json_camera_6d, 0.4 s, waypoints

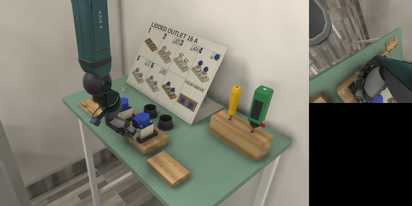R -73 105 879, 69 65 31, -50 13 85, 6, tips 18 31 107, 19 61 108, 6 43 74. Base. Camera 608, 1 -84 -54
{"arm": {"position": [-0.073, 0.105, 0.879], "rotation": [-0.514, 0.749, -0.418, -0.503, 0.131, 0.854], "gripper": 0.006, "thumb": [0.018, 0.031, 0.107], "index": [0.019, 0.061, 0.108], "middle": [0.006, 0.043, 0.074]}, "base": [0.000, 0.000, 0.000]}

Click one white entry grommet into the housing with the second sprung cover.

{"arm": {"position": [-0.072, 0.104, 0.879], "rotation": [-0.487, 0.790, -0.373, -0.484, 0.112, 0.868], "gripper": 0.000, "thumb": [0.018, 0.036, 0.106], "index": [0.019, 0.051, 0.108], "middle": [0.006, 0.044, 0.074]}, "base": [0.000, 0.000, 0.001]}
